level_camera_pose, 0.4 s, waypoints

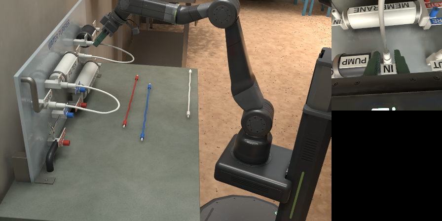R -249 625 1559, -63 77 3, -5 -1 -100, 31. Base. Camera 890, 2 52 86, 100 -5 0
R438656640437577503495499400031 B500500500

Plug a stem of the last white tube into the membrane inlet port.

R450649646435575512482500402031
